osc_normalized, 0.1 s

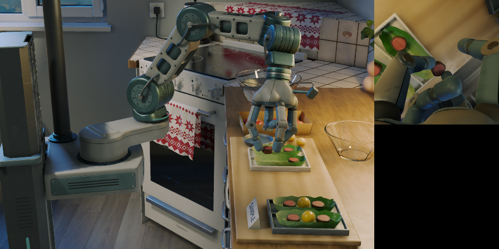R 457 -298 81, -18 -30 -94, -98 11 16, 23, tips 0 -16 158, 58 0 157, 0 26 161, 23 0 98. Base. Camera 14 -1456 566, 19 92 -33, 98 -20 0

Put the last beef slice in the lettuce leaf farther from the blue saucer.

[0.049, 0.049, 0.000, -0.002, 0.012, -0.027, 0.92, 0.000, 0.000, 0.000, 0.000, 0.000, 0.000, 0.000, 0.000, 0.000, 0.000, 0.000, 0.000, 0.000, 0.000, 0.000]
